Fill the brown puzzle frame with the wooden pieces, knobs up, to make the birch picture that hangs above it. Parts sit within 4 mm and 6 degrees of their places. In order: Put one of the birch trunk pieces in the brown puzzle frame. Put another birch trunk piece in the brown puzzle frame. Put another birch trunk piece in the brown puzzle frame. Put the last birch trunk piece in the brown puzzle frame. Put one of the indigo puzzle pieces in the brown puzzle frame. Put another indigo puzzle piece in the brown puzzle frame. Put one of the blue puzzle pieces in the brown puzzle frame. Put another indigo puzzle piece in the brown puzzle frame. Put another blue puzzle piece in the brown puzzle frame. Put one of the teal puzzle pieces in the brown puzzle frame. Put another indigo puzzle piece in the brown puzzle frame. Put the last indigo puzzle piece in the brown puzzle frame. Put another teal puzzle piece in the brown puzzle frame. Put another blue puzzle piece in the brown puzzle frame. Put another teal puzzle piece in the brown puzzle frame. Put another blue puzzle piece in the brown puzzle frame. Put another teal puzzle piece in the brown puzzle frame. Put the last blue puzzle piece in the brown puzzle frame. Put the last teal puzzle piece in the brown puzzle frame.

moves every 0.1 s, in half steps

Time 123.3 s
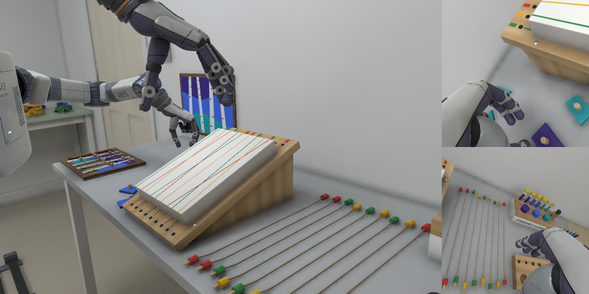C517 R486524376500600500597500525096t515488623i521606624m504606625r487607622l472604602e398485318 L465579525500600500401500485027t515474624i524433625m507432625r491460566l478461559e378540576

hold
hold
L500504500
L500512500
L499542502
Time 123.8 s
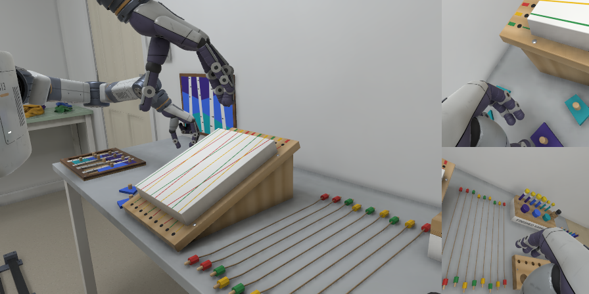C517 R486524376500600500597500525096t515488623i521606624m504606625r487607622l472604602e398485318 L465580525500600500401500485027t515474624i524433625m507432625r491460566l478461559e378540576

L500570500
L500580500
L500568500
L499540502
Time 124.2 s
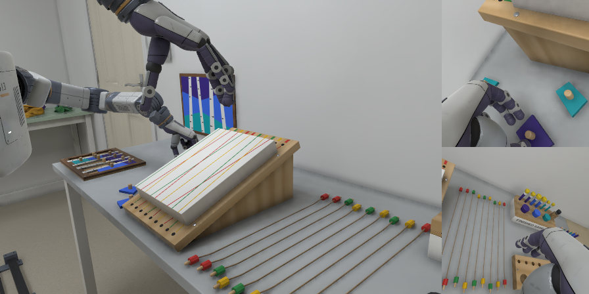C517 R486524376500600500597500525096t515488623i521606624m504606625r487607622l472604602e398485318 L465593525500600500401500485027t515474624i524433625m507432625r491460566l478461559e377546576

L500514500
hold
hold
L500514500t500495500i500504500m500504500
L500528500
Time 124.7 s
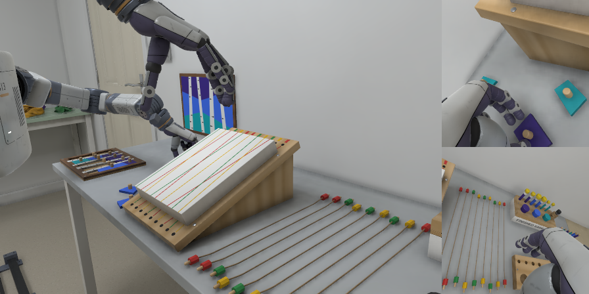C517 R486524376500600500597500525096t515488623i521606624m504606625r487607622l472604602e398485318 L465595525500600500401500485025t515474624i524434625m507433625r491460566l478461559e376547575

L498532499t500495500i500504500m500504500
L498524499t500496500i500504500m500504500
L500514500t500499499i500501500m500501500e500500500
Lt500499500i500501500r499500499l501500499e502494501
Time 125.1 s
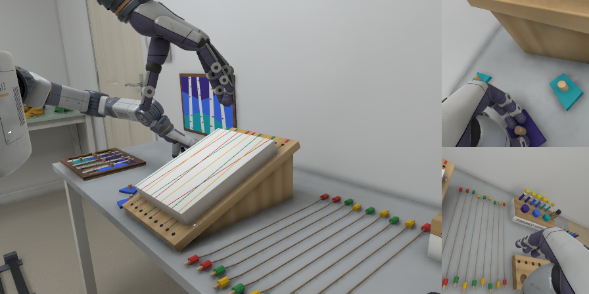C517 R486524376500600500597500525096t515488623i521606624m504606625r487607622l472604602e398485318 L465601525500600500401500485015t515468624i524439625m506438625r491460566l478461559e376549575

Lt500498500i500501500m499500500r499500500l501500500
Li500501500m500501500r500500499l501500499
Lm500501500r500500499l500500499
Lt500496500i500505500m500504500r500500501l500500501
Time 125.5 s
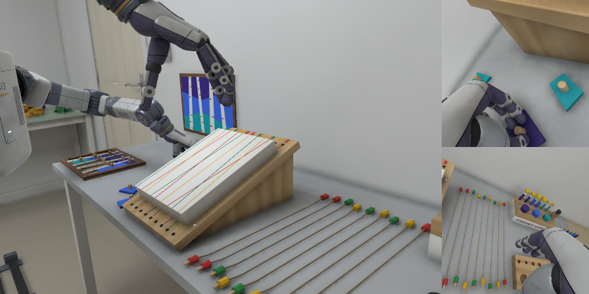C517 R486524376500600500597500525096t515488623i521606624m504606625r487607622l472604602e398485318 L465601525500600500401500485012t515466624i524439625m506438625r490460565l479461558e376548575

Lt500496500m500504500r500500501l500500501
Lt500496500i500505500m500504500
Lt500495500i500505500m500504500
Lt499500500i500505500m500499500
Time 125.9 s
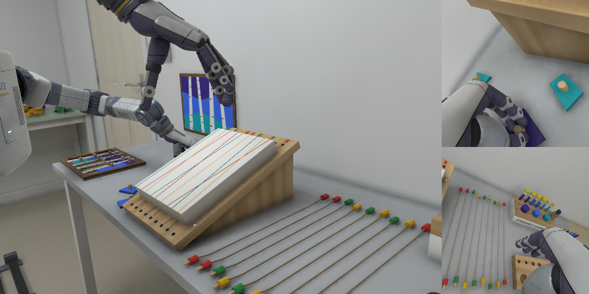C517 R486524376500600500597500525096t515488623i521606624m504606625r487607622l472604602e398485318 L465601525500600500401500485005t515463625i524445626m506442626r490460566l479461560e376548575

Lt500498499i500501499m500501499
L500488500r500500499l500500499
L500466500t500495499i499500500m500503500r500500498
L500452500t500496499m500503500l500500498
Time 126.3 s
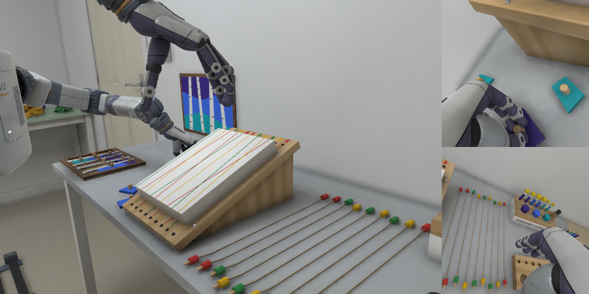C517 R486524376500600500597500525096t515488623i521606624m504606625r487607622l472604602e398485318 L465597525500600500401500485005t515463625i524445626m506441626r490460565l478461559e376547575

L500454500i500502500
L500468500i500502499r500500499
L500484500
hold
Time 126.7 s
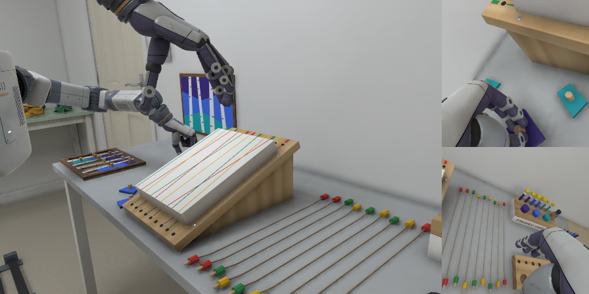C517 R486524376500600500597500525096t515488623i521606624m504606625r487607622l472604602e398485318 L465591525500600500401500485004t515463625i524445626m506442626r490460564l478461558e377545576

hold
hold
L485500512500498500500
L466500528500496500500
L434500553502494501500
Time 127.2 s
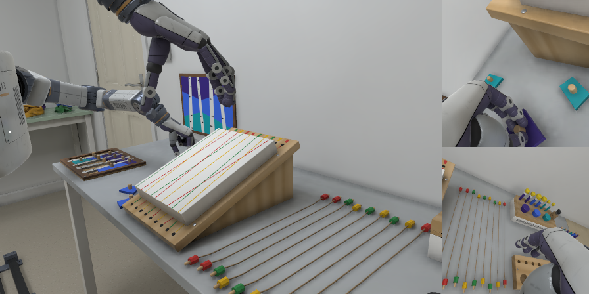C517 R486524376500600500597500525096t515488623i521606624m504606625r487607622l472604602e398485318 L462591527500600500401500484004t515463625i524445625m506442626r490460564l478461558e373544577

L408500571502494501500
L392500580500494500500
L391500582501492498500
L391500582502492501500
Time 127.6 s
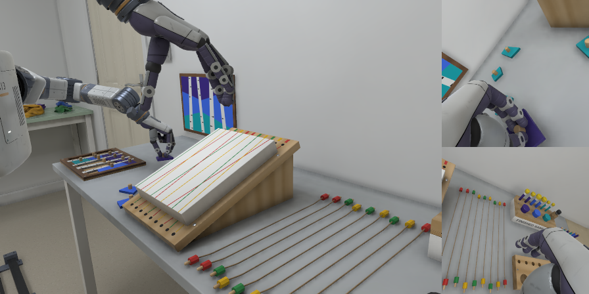C517 R486524376500600500597500525096t515488623i521606624m504606625r487607622l472604602e398485318 L443591542501600501402501479004t515463625i524445625m506442626r490460564l478461558e349535583

L391500582502492501500
L391500584502492501500
L391500584500492500500e372412471
L393500584500492500500
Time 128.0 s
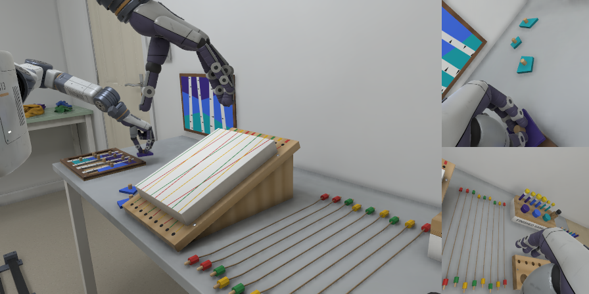C517 R486524376500600500597500525096t515488623i521606624m504606625r487607622l472604602e398485318 L419591561501600502404501473004t515463625i524445625m506442626r490460564l478461558e323518581

L393498584502492501500
L391500584502492501500
L391500584502492501500
L391500582502492501500
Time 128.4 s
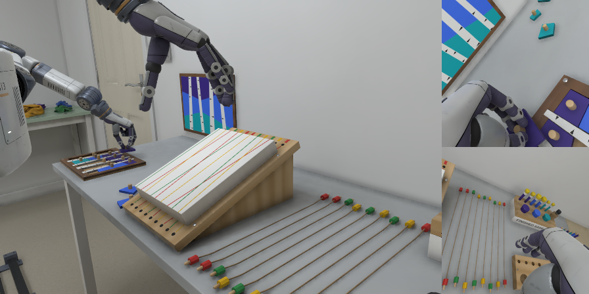C517 R486524376500600500597500525096t515488623i521606624m504606625r487607622l472604602e398485318 L397591578501600503405501468004t515463625i524445625m506442626r490460564l478461558e305502571

L391500584502492501500
L393502582502494501500
L399502578502494501500
L420504562502494501500
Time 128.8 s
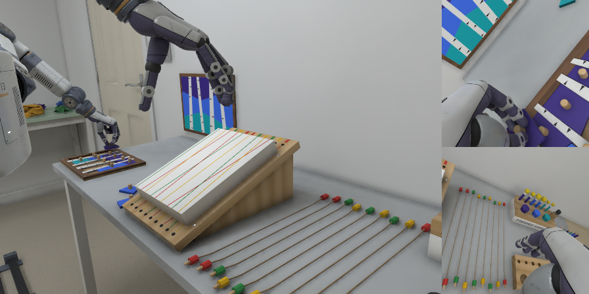C517 R486524376500600500597500525096t515488623i521606624m504606625r487607622l472604602e398485318 L376591594500600504407502463004t515463625i524445625m506442626r490460564l478461558e303485562

L446506544
L473506522
hold
hold
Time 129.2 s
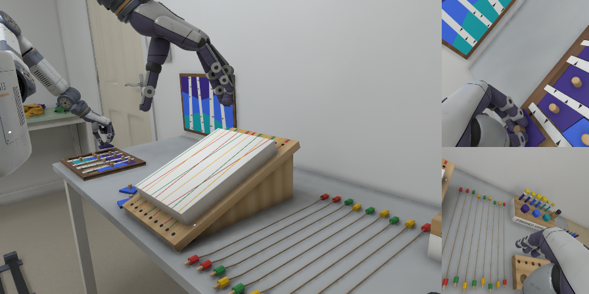C517 R486524376500600500597500525096t515488623i521606624m504606625r487607622l472604602e398485318 L371592598500600505407502462004t515463625i524445625m506442626r490460564l478461558e309478562

hold
hold
L501516498504500508500
L501530496508500514500
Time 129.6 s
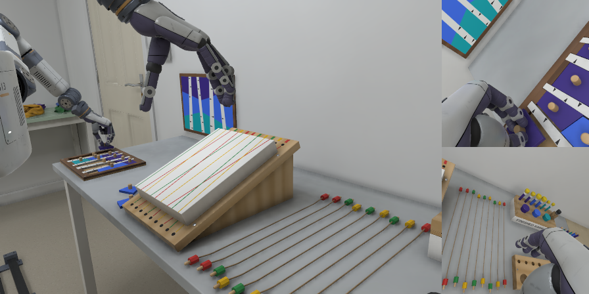C517 R486524376500600500597500525096t515488623i521606624m504606625r487607622l472604602e398485318 L371594598497600506407499462004t515463625i524445625m506442626r490460564l478461558e307480562

L503530497507500511500
L503516499
L503508499
L507504498501500498500
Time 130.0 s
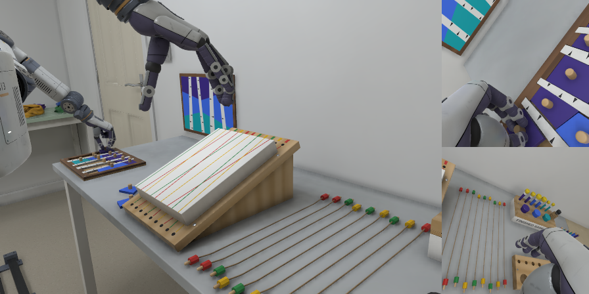C517 R486524376500600500597500525096t515488623i521606624m504606625r487607622l472604602e398485318 L372597598494599508407497462004t515463625i524445625m506442626r490460564l478461558e300489562

L504506499498500493500
L497508501497500490500
L496510501498500489500
L496510501497500490500
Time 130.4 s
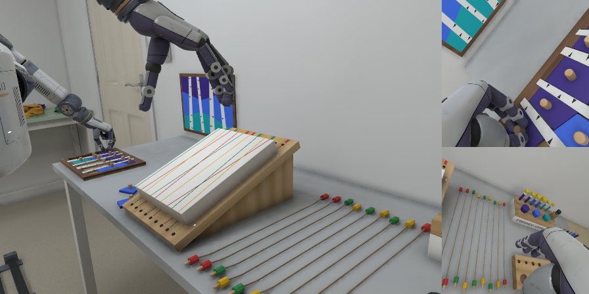C517 R486524376500600500597500525096t515488623i521606624m504606625r487607622l472604602e398485318 L372599598500600507407503462004t515463625i524446625m506442626r490460564l478461558e298492562

L497506501
hold
L500502500
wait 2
L500504500t500498500m500501500
Lt500501500i500501500m500501500
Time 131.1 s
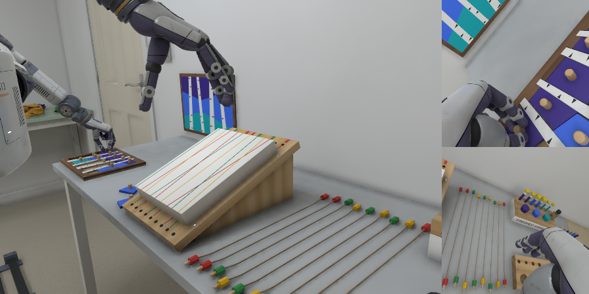C517 R486524376500600500597500525096t515488623i521606624m504606625r487607622l472604602e398485318 L372599598502600506407504462004t515463625i524446625m506442626r490460564l478461558e298492563

L500502500t500502500i500498500m500498500
L500498500t500505500i500495500m500496500
L500478500t500511500i500487500m500489499r500500501l500500501
L502460501t500511500i500487500m500489499
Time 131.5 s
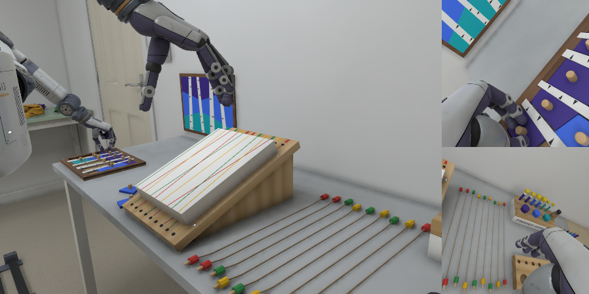C517 R486524376500600500597500525096t515488623i521606624m504606625r487607622l472604602e398485318 L372598598501600506407504462014t515468625i524441625m506438626r490460564l478461558e299490562

L519462494500494500500t500507500i500492500m500494500r500500502l500500502
L542480485500486500500t500502500m500499500
L572494477498478499500m500502500e452600510
L592498474498470499500l501500500e484608532
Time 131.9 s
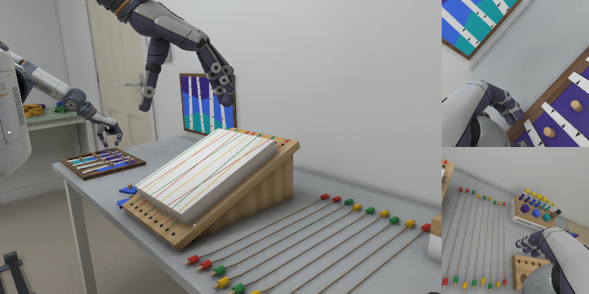C517 R485524376500600500597500525096t515488623i521606624m504606625r487607622l472604602e398485318 L381593594501600505412503452027t515474625i524433625m506432625r490460566l478461559e295496561

L612500473497464501500e531600556
L627498467500460500500
L638498461500458500500
L638498461500456500500
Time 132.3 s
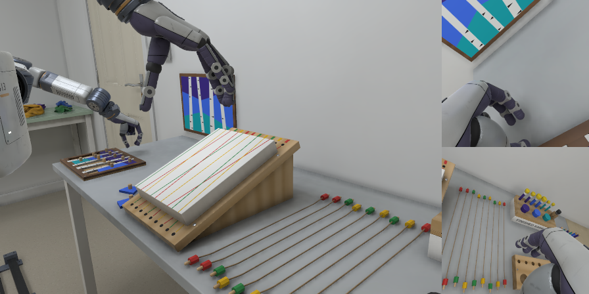C517 R486524376500600500597500525096t515488623i521606624m504606625r487607622l472604602e398485318 L407593587500600505428503431027t515474625i524433625m506432625r490460566l479461559e307514574

L640500461498454499500
L638502461498454499500
L640502460498454499500
L638500459497456501500e685552506
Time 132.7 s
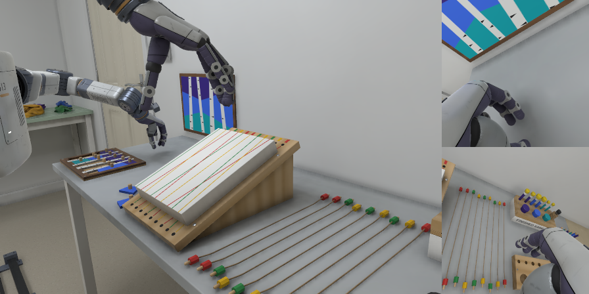C517 R486524376500600500597500525096t515488623i521606624m504606625r487607622l472604602e398485318 L434593580499600502453502412027t515474625i524433625m506432625r490460566l479461559e341527584

L638500459498456499500e684540486
L637500458500456500500e680528468
L639502457500456500500e676522449
L641500458501456498500
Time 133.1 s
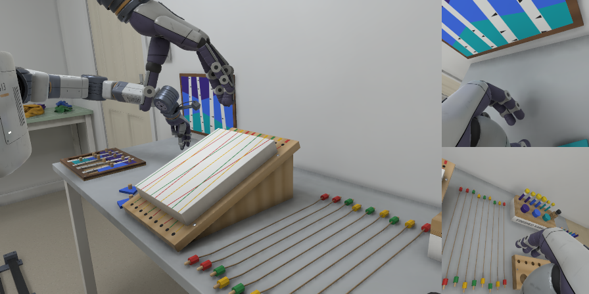C517 R486524376500600500597500525096t515488623i521606624m504606625r487607622l472604602e398485318 L461593571499600501482501402027t515474625i524433625m506432625r490460566l479461559e376534578

L638500459499456497500
L631500461499458497500
L619502465499462497500
L591512472501472498500
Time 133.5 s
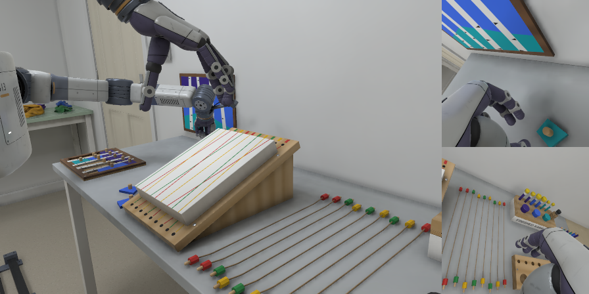C517 R486524376500600500597500525096t515488623i521606624m504606625r487607622l472604602e398485318 L484593564499600500507500400027t515474625i524433625m506432625r490460566l479461559e405537559

L557516483501482498500
L528512493
hold
hold
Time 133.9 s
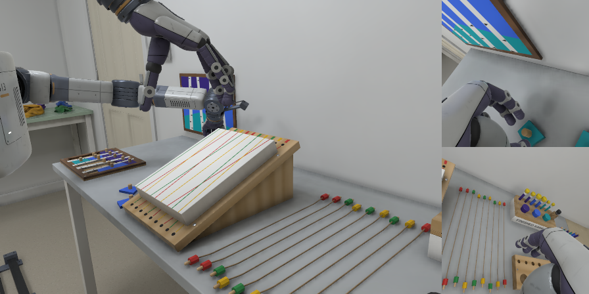C517 R486524376500600500597500525096t515488623i521606624m504606625r487607622l472604602e398485318 L492595562500600500515500401027t515474625i524433625m506432625r490460566l479461559e414538550

hold
hold
L500516500t500494500i500505500m500505500
L497528501
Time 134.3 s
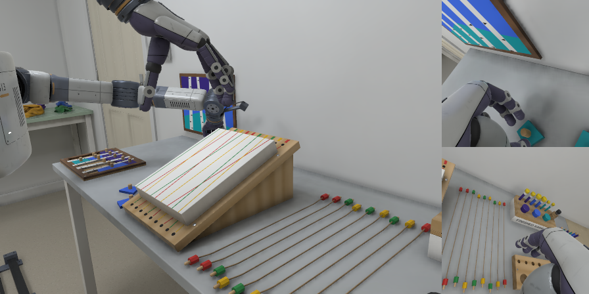C517 R486524376500600500597500525096t515488623i521606624m504606625r487607622l472604602e398485318 L492595562500600500515500401025t515473625i524433625m506433625r490460566l479461559e413539550

L497532501i500505500m500505500
L499522502i499501500m500501500e501506496
L500514500t500498500i500501500m500501500r500500499l500500499e503500497
Li500501500m500501500r499500500l499500500
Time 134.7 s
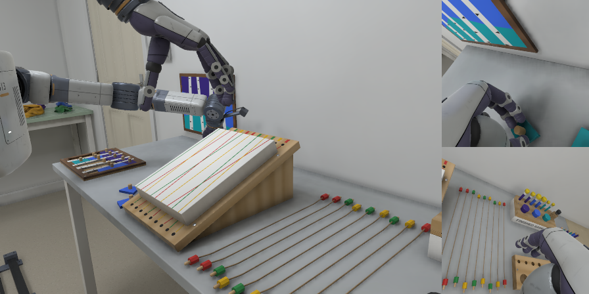C517 R486524376500600500597500525096t515488623i521606624m504606625r487607622l472604602e398485318 L491601562500600500515500401015t515468625i524438625m506438625r490460565l479461559e413540549

L501500498i500502500r500500499l500500499
Lt500498500r500500501l500500501
Lt500499500m500501500
Lt500495500i500505500m500505500
Lt500495500i500505500
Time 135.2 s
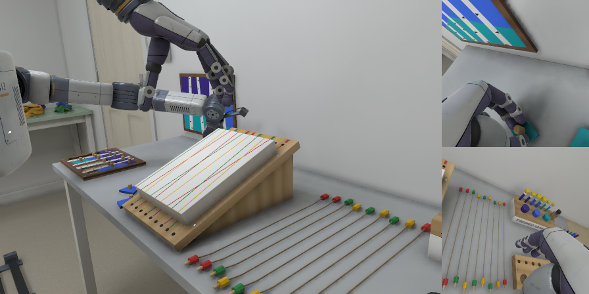C517 R486524376500600500597500525096t515488623i521606624m504606625r487607622l472604602e398485318 L492601562500600500515500401011t515465625i524440626m506440625r490460566l478461560e413540549

Lt500495500i500505500m500505500
Lt500500499i500506500m500501500
Li500506499
Lt500496499i500501499m500502499r500500499l500500499
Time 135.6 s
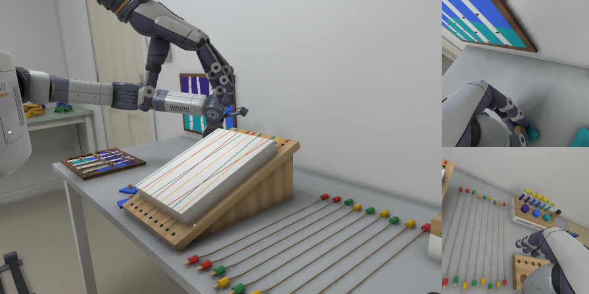C517 R486524376500600500597500525096t515488623i521606624m504606625r487607622l472604602e398485318 L492600562500600500515500401006t515464625i524445626m506442626r490460566l478461560e413540549

L500488500m500503499
L500466500t500494499r500500498l501500498
L500452500t500496499m500502499
L500454500
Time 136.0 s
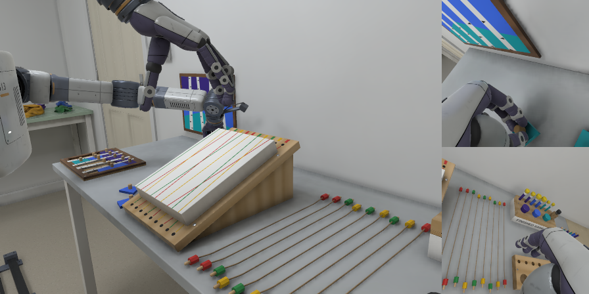C517 R486524376500600500597500525096t515488623i521606624m504606625r487607622l472604602e398485318 L492595562500600500515500401004t515463625i524445625m506442626r490460564l479461558e413538550

L499468502
hold
hold
hold
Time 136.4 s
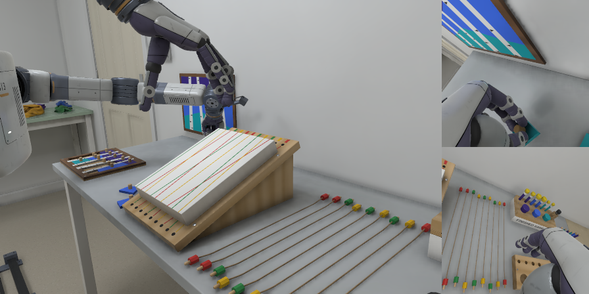C517 R486524376500600500597500525096t515488623i521606624m504606625r487607622l472604602e398485318 L492591562500600500515500401005t515463625i524445625m506442626r490460564l479461558e413536551

L487500495500514500500
L471500492500532500500
L449500488500558500500e424494581
L433500484500576500500e401490592
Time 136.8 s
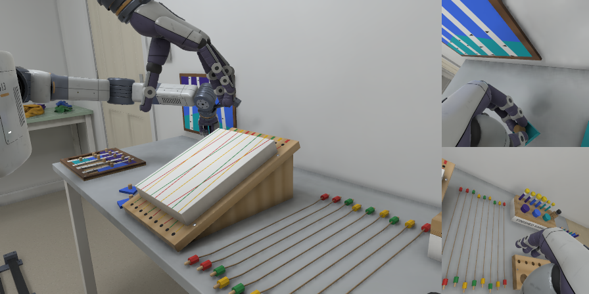C517 R486524376500600500597500525096t515488623i521606624m504606625r487607622l472604602e398485318 L487591561500600500495500400005t515463625i524445625m506442626r490460564l479461558e405536560

L420500479499590502500e381488593
L413500477499602502500e366484587
L407500475499608502500e355478577
L403500473500612500500
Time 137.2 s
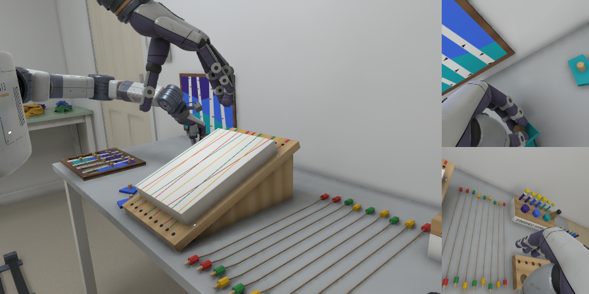C517 R486524376500600500597500525096t515488623i521606624m504606625r487607622l472604602e398485318 L470591557499600501434500424005t515463625i524445625m506442626r490460564l479461558e380533577

L403500473498612499500
L405500474497612501500
L413500477499606502500
L422498480498596499500
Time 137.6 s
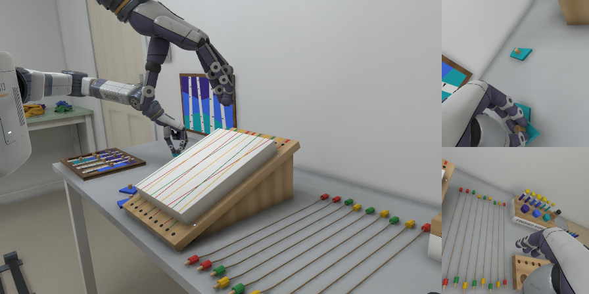C517 R486524376500600500597500525096t515488623i521606624m504606625r487607622l472604602e398485318 L451591552499600501401499490005t515463625i524445625m506442626r490460564l479461558e353529584

L430498481498586499500
L431498484498582499500
L432500482498582499500
L431500484498584499500
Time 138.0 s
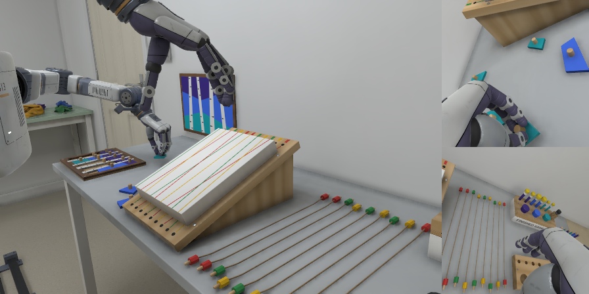C517 R486524376500600500597500525096t515488623i521606624m504606625r487607622l472604602e398485318 L437591548500600502411500546005t515463625i524445625m506442626r490460564l479461558e340526584

L428500482500590500500
L420500479500598500500
L415500477499606502500
L411500476497610501500
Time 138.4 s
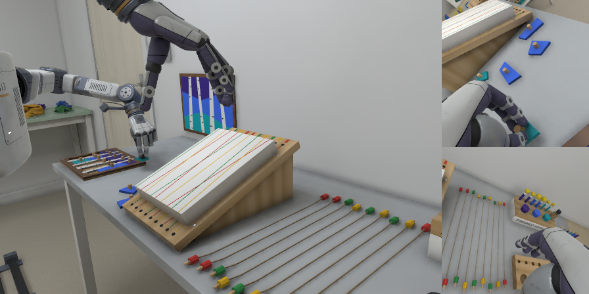C517 R486524376500600500597500525096t515488623i521606624m504606625r487607622l472604602e398485318 L421591544502600502457499590005t515463625i524445625m506442626r490460564l479461558e335525584

L409500475497612501500
L407500475499612502500
L407500475499612502500e519502505
L406500477499612502500e523502502
